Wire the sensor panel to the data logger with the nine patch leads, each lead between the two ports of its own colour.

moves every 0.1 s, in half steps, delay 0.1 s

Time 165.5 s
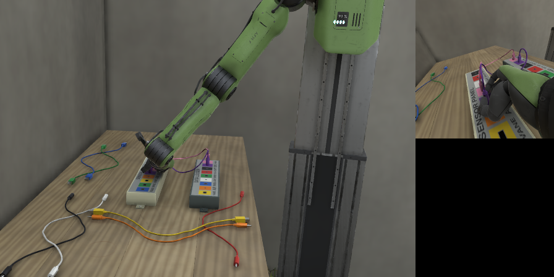C517 R455627580445570546560495580006t519531606i519560608m506545563r490543556e511551569

R502496500i499507499m500500506r500499505
R504492496504504500500i499504500m500500506r500499505
R508484492506508498500m500500506r500499506
R512470488512512496500r500499505
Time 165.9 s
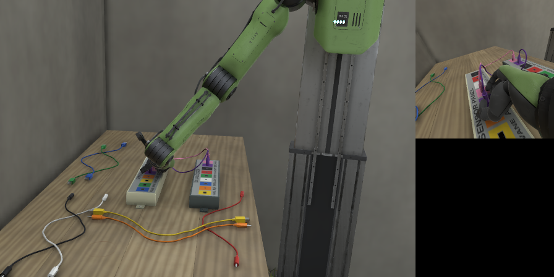C517 R456626580445569547561494579014t518526606i518567607m506544569r490541560e511551569

R516456486516518496500m500500503
R516440484520528498500m500500502
R512430486522536500500r500500501
R506430488518542502500
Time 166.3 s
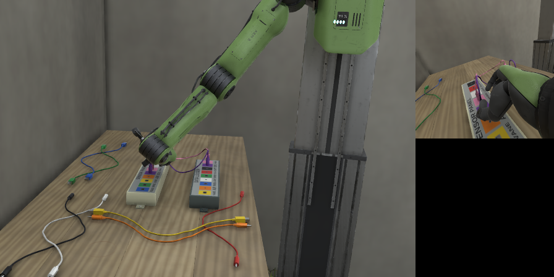C517 R459617577455565561571484569014t518526606i517567608m506544574r490540565e509548563

R502434488514544506500
R494436484510540522500
R484438478508536540500
R478444478508530550500
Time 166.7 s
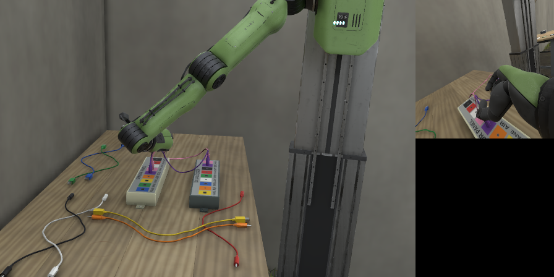C517 R460602575473555579589484542014t518526606i517567608m506544574r490540566e501538548

R476452478508528554500
R474454482510528556500
R476456484510528556500
R486468488512526550500
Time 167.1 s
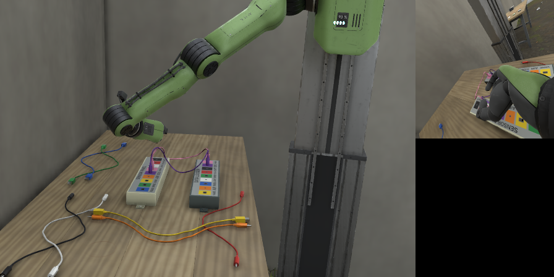C517 R455590571473538589596520521014t518526606i517567608m506544574r490540566e496529544

R500482492512522542500
R510496494510512526500
R514506496506504512500
R510506498
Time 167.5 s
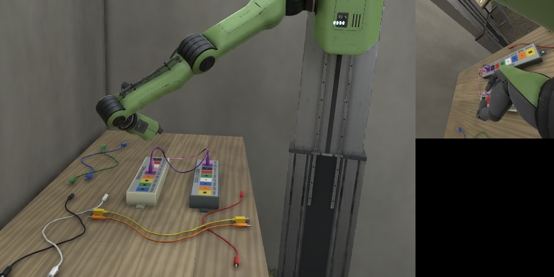C517 R454585569478522595588547509014t518526606i517567608m506544574r490540566e494527543

hold
hold
hold
R498496502506506514500
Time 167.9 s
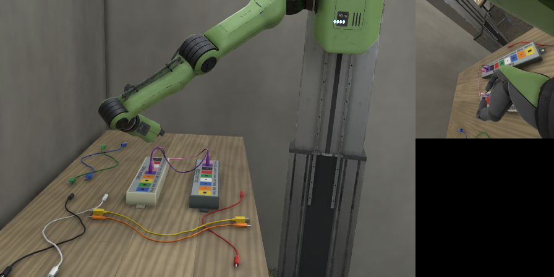C517 R455586568478521595587548509014t518526606i517567608m506544574r490540566e495527543

R494492504510512528500
R492488508514518542500
R490486510516522550500
R492486510518524554500
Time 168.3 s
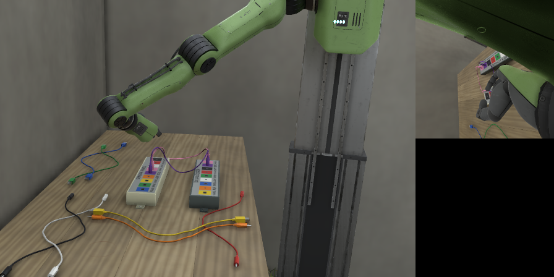C517 R454583570485508599574567506014t518526606i517567608m506544574r490540566e495527545

R492488508518526556500
R494492506516524554500
R494494506516524554500
R496496506518524556500
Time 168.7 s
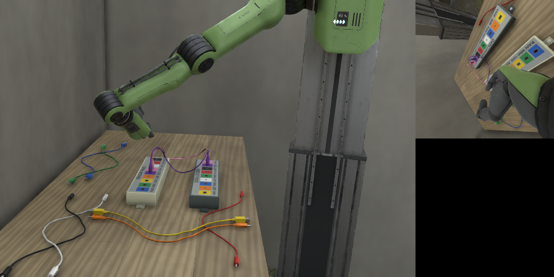C517 R453581572503492600542590506014t518526606i517567608m506544574r490540566e493527548

R496498506516524556500
R498502506516524554500
R498502504516526556500
R498506504516526556500
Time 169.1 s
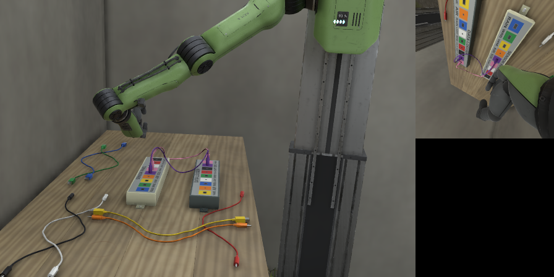C517 R453580573526486595503599514014t518526606i517567608m506544574r490540566e493528551

R498508504514524556500
R496510502512520556500
R492510504512516558500
R482512504508502554500
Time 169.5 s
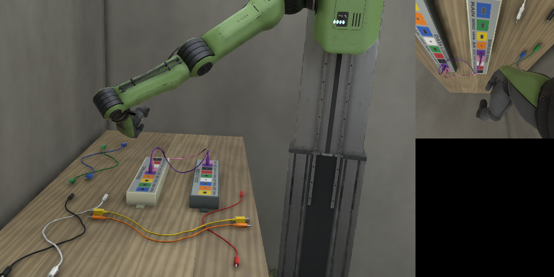C517 R453582573547492588466590527014t518526606i517567608m506544574r490540566e493530555

R474510506504486548500
R476510504500476542500
R484506500498470536500
R498504496496466530500
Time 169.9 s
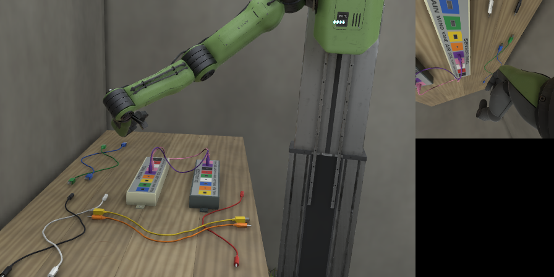C517 R448585574537506593434572522014t518526606i517567608m506544574r490540566e495535566

R510504496494466528500
R520504494488472532500
R526504492482480538500
R522504494476496544500
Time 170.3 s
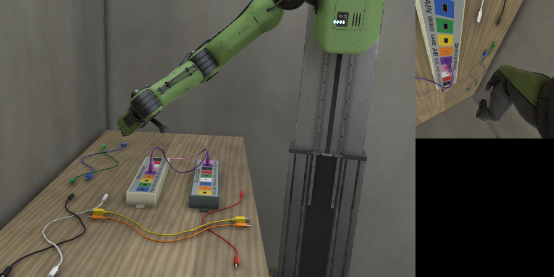C517 R449586574512518597416554501014t518526606i517567608m506544574r490540566e497538583

R516506496470510548500
R508508494468520548500
R502508494468524548500
R500506494466524548500
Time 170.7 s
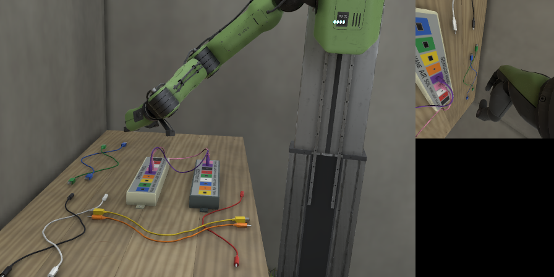C517 R452589572509543590402520500014t518526606i517567608m506544574r490540566e498537592

R502504494466522546500
R504502494464520546500
R506502494462520546500
R508502492460520546500
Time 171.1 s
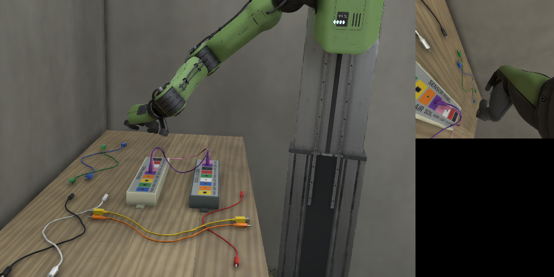C517 R452591570502567574402487515014t518526606i517567608m506544574r490540566e498535596

R510500492460520544500
R510498494460520542500
R512496494458520542500
R516494492456518540500
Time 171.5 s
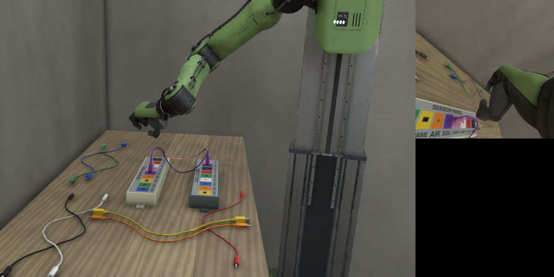C517 R454591568487585552414464537014t518526606i517567608m506544574r490540566e498533601

R520494492454520538500
R522494494452522536500
R524496496452522534500
R528498498452524530500
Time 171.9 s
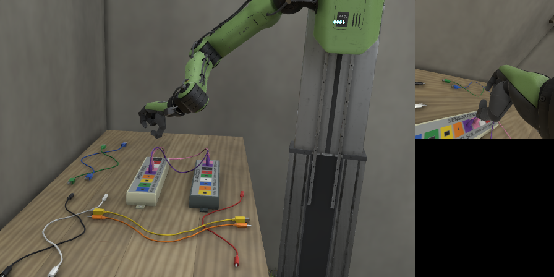C517 R457590565467591524433459562014t518526606i517567608m506544574r490540566e499531606

R530500498452526528500
R528502500456528524500
R526504500462528520500
R522506500468522516500
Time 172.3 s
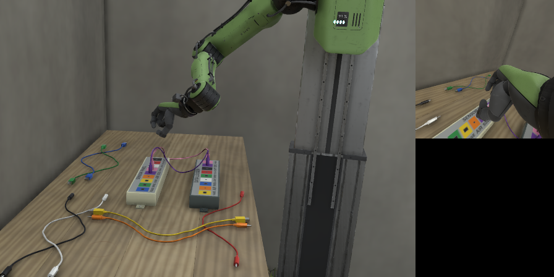C517 R463590564451587501455473585014t518526606i517567608m506544574r490540566e501531610

R516506500476516510500
R508504500488510506500
hold
R502500500
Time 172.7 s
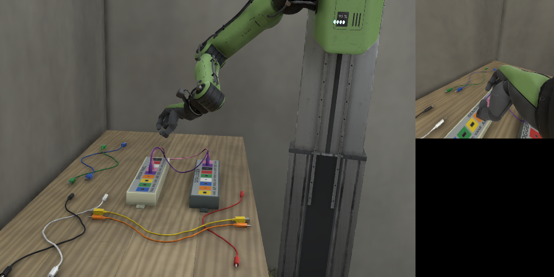C517 R465591564445583494466484593014t518526606i517567608m506544574r490540566e503533611

hold
hold
B506500499
R500500500 B517500496
B530500493
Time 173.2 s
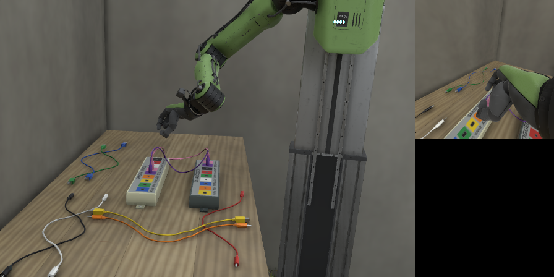C517 R465591564445583494466484593014t518526606i517567608m506544574r490540566e503533611

B541500490
B550499488
B557499486
B561499486
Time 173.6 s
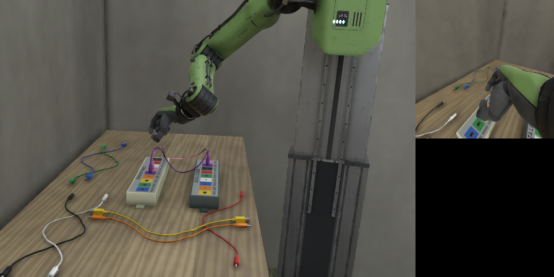C517 R460591549445583496469483594014t518526606i517567608m506544574r490540566e500533597

B564499486
B564499486
B562499487
B556499488
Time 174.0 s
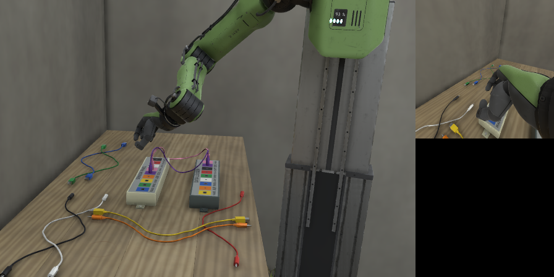C517 R451591528444583499473483595014t518526606i517567608m506544574r490540566e494533575

B549499489
B540500491
B530500494
B517500496
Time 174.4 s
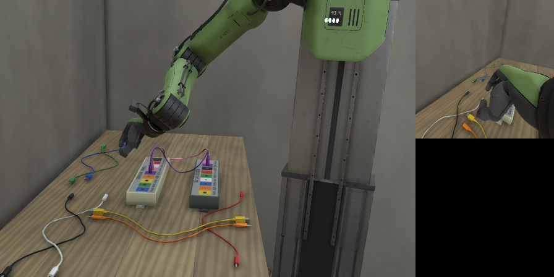C517 R445591513445583501476483596014t518526606i517567608m506544574r490540566e488533558

hold
hold
R504522506496506498500 B500500500
R504552500492512494500
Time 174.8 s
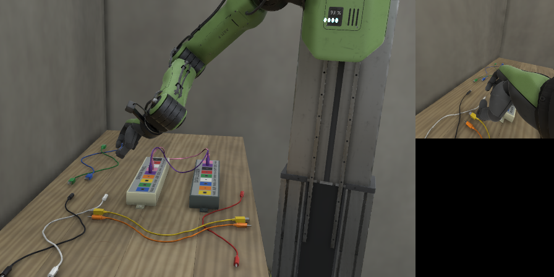C517 R444591512445583501477484596014t518526606i517567608m506544574r490540566e487533554

R502576494492520490500
R504590496494524490500
R506590500494522490500
R506582502492518490500
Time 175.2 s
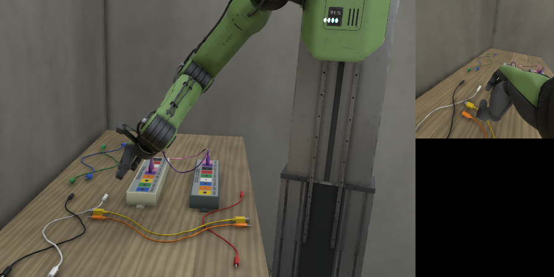C517 R445609512451587504491491599014t518526606i517567608m506544574r490540566e494542549

R506566502494512492500
R504548500494506496500
R500526498496502498500
R500508498
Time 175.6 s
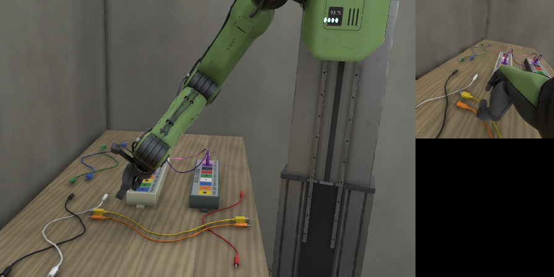C517 R446622512455589504499495600014t518526606i517567608m506544574r490540566e498549542

hold
hold
R484506498502500498500
R468512496504500498500
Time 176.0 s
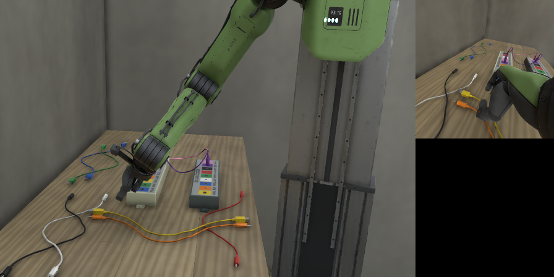C517 R445622512456590504499495600014t518526606i517567608m506544574r490540566e499549542

R458516496504502498500
R458518496504504498500
R462520496502506498500
R468524498500504498500
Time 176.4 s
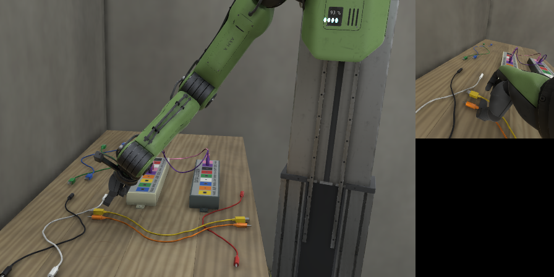C517 R436626511458590507501493600014t518526606i517567608m506544574r490540566e496550534

R476532498496502498500
R480538498494502498500
R488536498492500498500
R494532498492498498500
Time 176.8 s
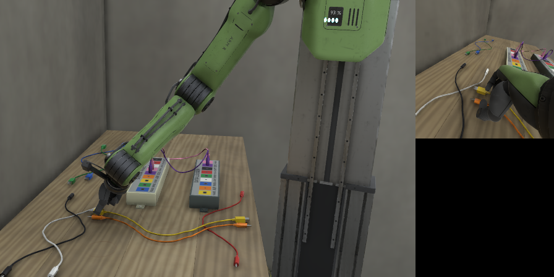C517 R431633511460591505503496600014t518526606i517567608m506544574r490540566e494552526

R500524500494498500500
R500518500496498500500
R500516500496500498500
R500516500
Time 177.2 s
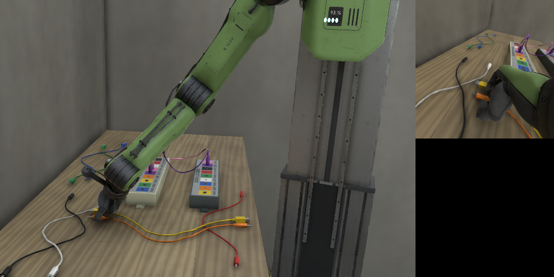C517 R431638511461592501502500600014t518526606i517567608m506544574r490540566e494552524

R502518500498500496500
R502522498i499502502
hold
R500520500i498504504
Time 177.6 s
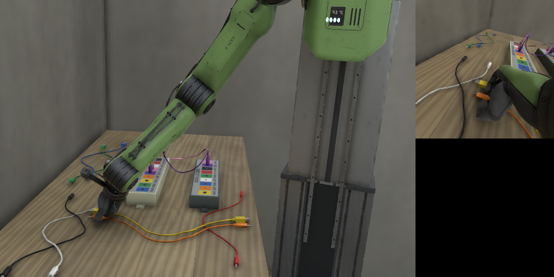C517 R431639511462592501502500600013t518526606i518565605m506544574r490540566e494552521

hold
hold
hold
hold
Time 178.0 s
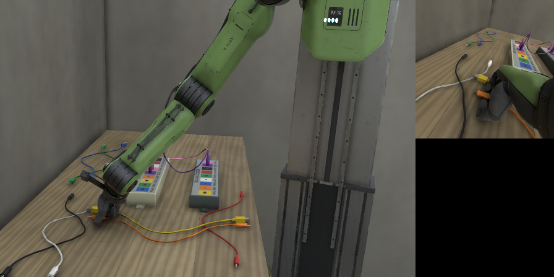C517 R431641511462593500502501600014t518526606i517568608m506544574r490540566e494553521

hold
Rt500503500i500498501
Rt500505500i501495500
hold
Ri501495500
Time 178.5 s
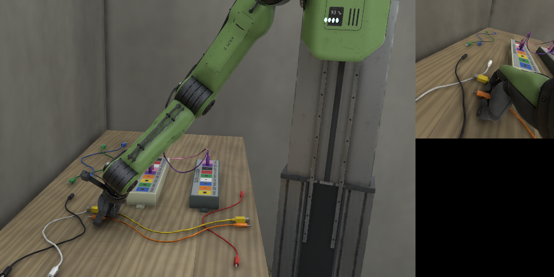C517 R431641511462593500502501600011t518528606i517566608m506544574r490540566e494553521

Ri500495500
Rt499502500
Rt499502500i500496500
Rt499503501i500496501
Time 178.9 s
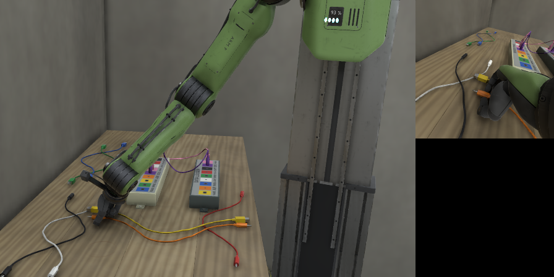C517 R431641511462593500502501600006t518531606i518560607m506544574r490540566e494553521

Rt500504501
Rt500500499i500499500
Rt500503498i501497498m500500498r500500498
Rt500506497i501495497m500500497r500500497
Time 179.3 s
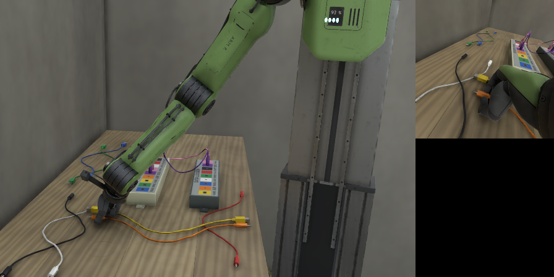C517 R431641511462592500502501600003t518533607i518558608m506544574r490540566e494553521

Rt500507497i501494497m500500497r500500497
Rt500507497i501493497m500500497r500500497
Rm500500497r500500497
Rm500500497r500500497
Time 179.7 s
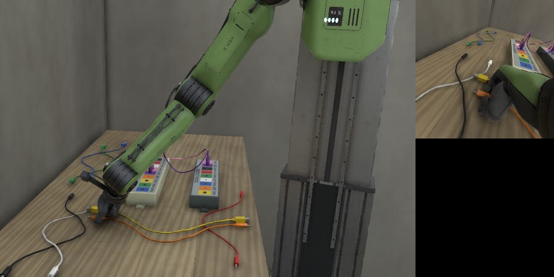C517 R431641511462593500502501600001t518534605i519557607m506544571r490540563e494553521

Rm500500497r500500497
R502500500t501508497i502492497m500500497r500501497
R502494500502502500500t502514493i503487493m500500497
R500486500504502500500t502517490i503484490m500500497
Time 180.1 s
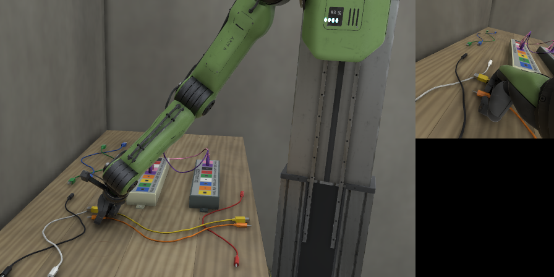C517 R431641511462593500502501600001t518535605i519557607m506544567r490541559e494553521

R500476500506504500500t502514493i503487493r500501498
R502468500508504500500t501510495i502490495m500501498
R502458500512504500500t501508497i502492497m500501498
R502446504516504500500i502492496r499501499
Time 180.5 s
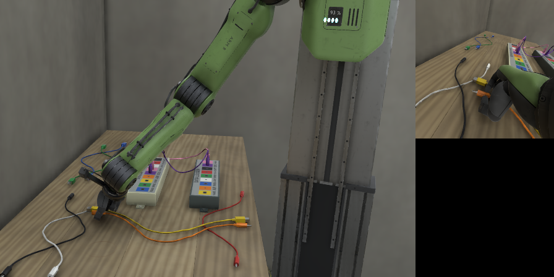C517 R431637511462592505504497600001t518535606i519557607m507544564r490542556e494552522

R504432510522504496500t501509496i502491495
R508422518528502492500t501511494i501489493r500501500
R512418528532496484500t501513493i501487492
R514420538536488478500t502515492i502486491
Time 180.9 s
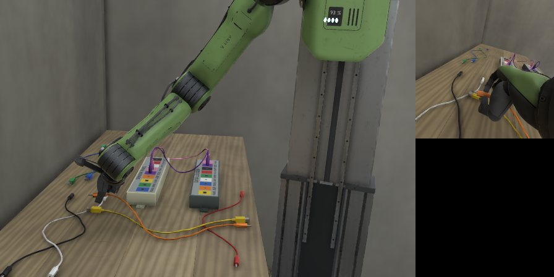C517 R432623513465592520506481598001t518535606i519557607m507545562r489543555e491550525

R514434548532478476500t502517491i503484491
R514450550526468476500t503519489i502483488
R512462550522464476500i503483489
R510468546522464474500
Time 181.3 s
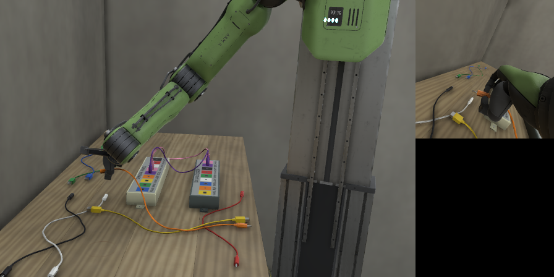C517 R436608523476590536486460590001t517535606i519557607m507545562r490543556e489545537

R510474542524466472500i504483489
R508478540526468470500
R508480538526472470500
R508482538528476468500
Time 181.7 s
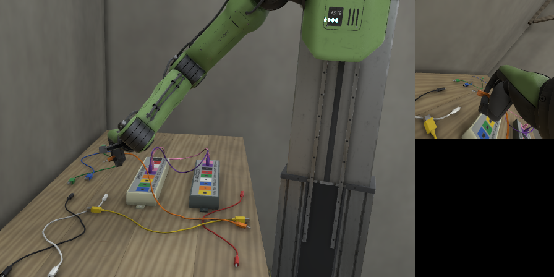C517 R438602533484587547454451574001t518535606i519557607m507545562r490543556e488537549

R508484538530478466500t502517490i503484490
R506486536530480466500t502513493i503488493r500500499
R508488534530482466500t501508496i501492496m500501499
R508490534530484464500
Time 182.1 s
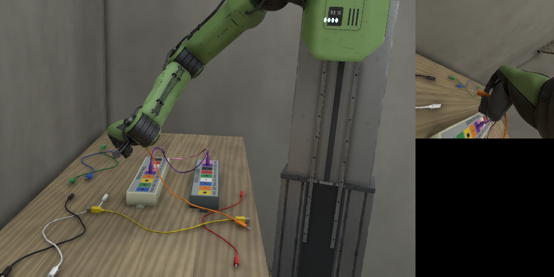C517 R440598542496578563430453554001t518535606i519557607m507545562r490543556e486532554

R506494536530488464500
R506496536530490462500m500500501r500500501
R508498536530494460500
R508500536530496460500
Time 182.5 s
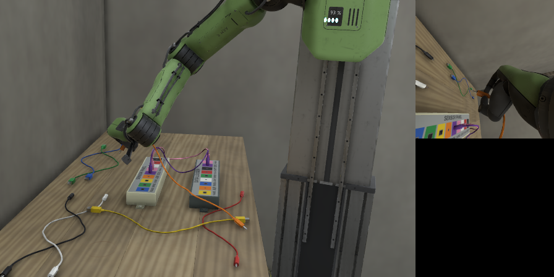C517 R442596550508561579414465537002t518534606i518557608m506546562r490543555e486530556

R508502536528500460500
R508504536528504460500
R508508540526510462500
R508510540524518466500
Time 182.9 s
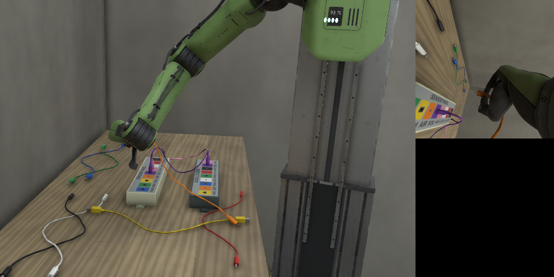C517 R445596559524538589406486531002t518534606i518557608m506546562r490543556e487532555

R508514536520526476500
R508518532514530486500t501510496i502491495
R510532528506524492500
R510546526496514494500
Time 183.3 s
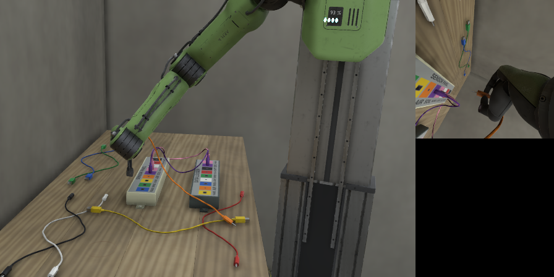C517 R447598567546518587412498547002t518534606i519557608m506546562r490543556e488538548

R508552520488500496500t501512494i502489493
R502550512484492496500t502514493i502487492
R500542506486490496500t502513493i502488492
R500532500488492498500t501509496i501491495
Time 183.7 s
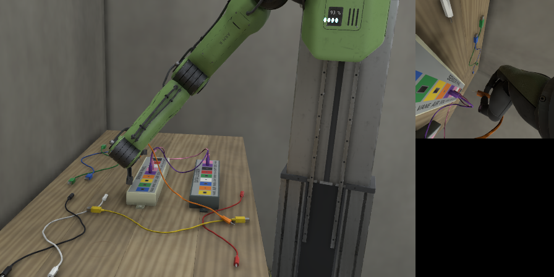C517 R449609571550521584413505550002t518535606i519557608m506546563r490543556e490542544

R500520500492496500500
Rt501508496i500492495
hold
hold
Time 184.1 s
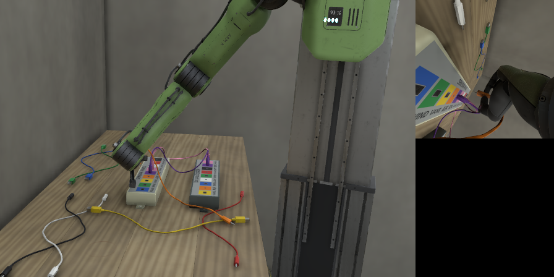C517 R449613571547526585412509546002t518534606i519557608m506546563r490543556e491543544

hold
R514506500498502508500
R528512502496502516500
R532514504496502516500
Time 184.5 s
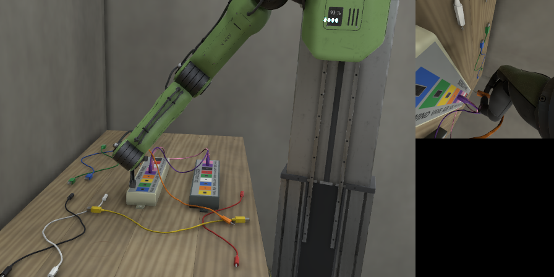C517 R450614571547527584412507547002t518534606i519557607m506546563r490543556e492543545

R528514504496504512500
R522514502496502510500
R516512500496502508500
R510512502496500506500
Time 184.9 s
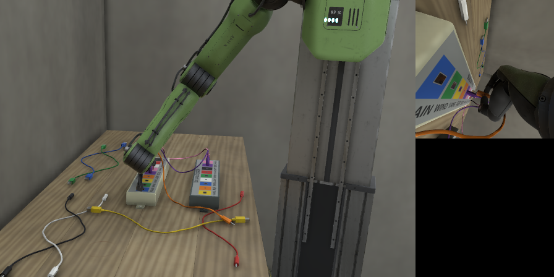C517 R456618572545535582412499548002t518534606i519557607m506546563r490543556e496544548

R506510502496500504500
R504506502
hold
hold
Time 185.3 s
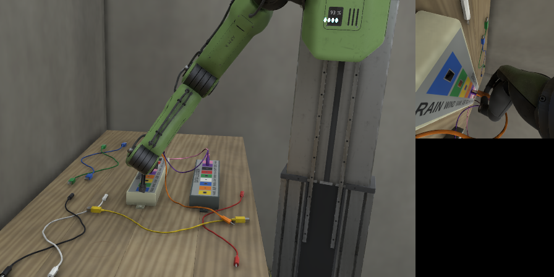C517 R457620572544538581413497548002t518534606i519557607m506546563r490543556e497544549

hold
R498502498500500498500
R498506500
R500508500500502498500
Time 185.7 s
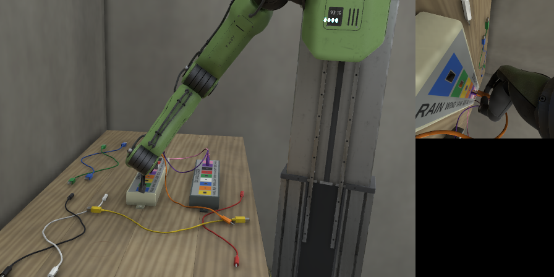C517 R457620572544538581413498548002t518534606i519557607m506546563r490543556e497544549

R502508500500504498500
R500508500
R500508500498502500500
hold
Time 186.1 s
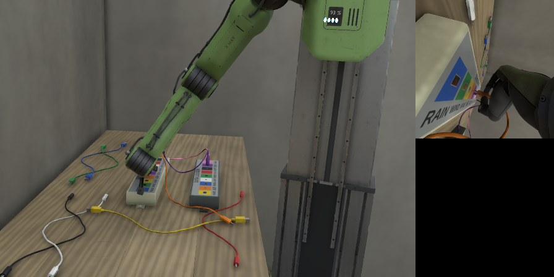C517 R457622572546538580414499550002t518534606i519557607m506546563r490543556e497546546

hold
hold
R500508500500504500500
R500514500500506500500
